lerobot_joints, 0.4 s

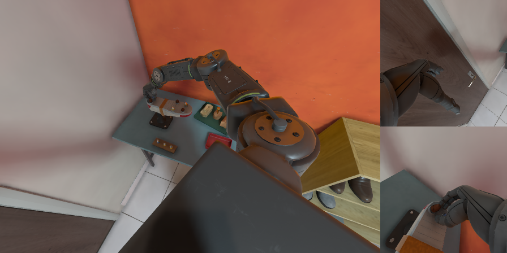R joints 77 46 -108 53 112 -27 -19, 653 -373 959, 0 0 -100, 96 27 0, 22, tips 13 22 104, 20 57 105, 6 57 105, -8 34 55, -18 32 50. L joints 16 147 -3 75 150 -81 -10, 367 435 1552, 0 0 -100, -100 0 0, 81, tips 13 10 103, 18 -89 104, 3 -89 105, -11 -90 102, -24 -88 86. Torso joints 863. Base. Head -50 54. Camera 101 -55 1523, 38 -45 -81, -76 -65 0
{"right_j1.pos": 77.5, "right_j2.pos": 45.6, "right_j3.pos": -108.0, "right_j4.pos": 52.6, "right_j5.pos": 112.4, "right_j6.pos": -27.2, "right_j7.pos": -18.9, "right_grip.pos": 28, "right_thumb_x.pos": 12.5, "right_thumb_y.pos": 22.0, "right_thumb_z.pos": 104.4, "right_index_x.pos": 20.1, "right_index_y.pos": 56.8, "right_index_z.pos": 105.0, "right_middle_x.pos": 5.6, "right_middle_y.pos": 57.1, "right_middle_z.pos": 105.0, "right_ring_x.pos": -8.0, "right_ring_y.pos": 33.6, "right_ring_z.pos": 55.3, "right_little_x.pos": -17.6, "right_little_y.pos": 32.4, "right_little_z.pos": 49.7, "left_j1.pos": 16.3, "left_j2.pos": 146.7, "left_j3.pos": -2.5, "left_j4.pos": 74.9, "left_j5.pos": 149.7, "left_j6.pos": -80.8, "left_j7.pos": -10.4, "left_grip.pos": 100, "left_thumb_x.pos": 12.7, "left_thumb_y.pos": 10.3, "left_thumb_z.pos": 103.3, "left_index_x.pos": 17.7, "left_index_y.pos": -89.0, "left_index_z.pos": 104.3, "left_middle_x.pos": 3.3, "left_middle_y.pos": -89.5, "left_middle_z.pos": 105.3, "left_ring_x.pos": -10.6, "left_ring_y.pos": -90.1, "left_ring_z.pos": 102.1, "left_little_x.pos": -23.6, "left_little_y.pos": -87.9, "left_little_z.pos": 85.7, "t1.pos": 862.6, "forward.pos": 0.0, "left.pos": 0.0, "turn_left.pos": 0.0, "pan.pos": -49.5, "tilt.pos": 54.2}

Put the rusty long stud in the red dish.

{"right_j1.pos": 80.0, "right_j2.pos": 46.7, "right_j3.pos": -112.1, "right_j4.pos": 58.3, "right_j5.pos": 107.6, "right_j6.pos": -24.7, "right_j7.pos": -11.0, "right_grip.pos": 30, "right_thumb_x.pos": 12.6, "right_thumb_y.pos": 21.2, "right_thumb_z.pos": 104.4, "right_index_x.pos": 20.1, "right_index_y.pos": 57.8, "right_index_z.pos": 105.0, "right_middle_x.pos": 5.5, "right_middle_y.pos": 58.1, "right_middle_z.pos": 105.0, "right_ring_x.pos": -8.0, "right_ring_y.pos": 33.6, "right_ring_z.pos": 55.3, "right_little_x.pos": -17.4, "right_little_y.pos": 32.4, "right_little_z.pos": 49.8, "left_j1.pos": 16.2, "left_j2.pos": 146.7, "left_j3.pos": -2.5, "left_j4.pos": 74.9, "left_j5.pos": 149.7, "left_j6.pos": -80.7, "left_j7.pos": -10.5, "left_grip.pos": 100, "left_thumb_x.pos": 12.6, "left_thumb_y.pos": 10.3, "left_thumb_z.pos": 103.3, "left_index_x.pos": 17.8, "left_index_y.pos": -89.0, "left_index_z.pos": 104.3, "left_middle_x.pos": 3.3, "left_middle_y.pos": -89.5, "left_middle_z.pos": 105.3, "left_ring_x.pos": -10.6, "left_ring_y.pos": -90.1, "left_ring_z.pos": 102.1, "left_little_x.pos": -23.6, "left_little_y.pos": -87.9, "left_little_z.pos": 85.7, "t1.pos": 862.6, "forward.pos": 0.1, "left.pos": -0.2, "turn_left.pos": 0.0, "pan.pos": -49.5, "tilt.pos": 54.2}
